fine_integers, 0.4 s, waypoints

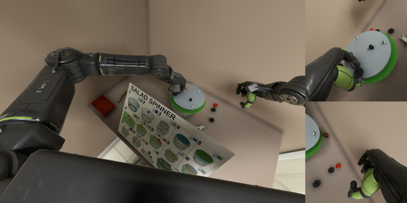R 455 -349 165, 0 0 -100, 100 0 0, 30, tips 16 16 107, 16 77 108, 6 44 75, -10 40 66, -21 40 59. L 475 -54 141, 1 1 -100, -58 82 0, 31, tips 15 -24 124, 24 -70 125, 7 -70 125, -10 -40 66, -21 -39 60. Base. Head 9 56. Camera 93 8 603, 55 8 -83, 15 -99 0
45468,-34880,16503,-22163,-22231,-50,2954,1563,1616,10682,1596,7737,10756,610,4403,7468,-974,4039,6613,-2107,3954,5921,47450,-5393,14054,-9438,29836,70,3111,1523,-2397,12432,2363,-7012,12520,653,-7004,12535,-988,-4026,6608,-2143,-3916,5980,0,0,0,1498,9781

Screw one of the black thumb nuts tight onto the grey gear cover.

45461,-34865,16511,-22165,-22243,-51,2934,1619,1687,10690,1574,7767,10783,613,4438,7440,-984,4015,6576,-2081,3950,5923,47565,-5538,14155,-19961,24167,-17,3110,1544,-2419,12431,2366,-6983,12520,649,-7005,12537,-990,-4031,6591,-2102,-3930,5931,2,7,-1,1502,9780
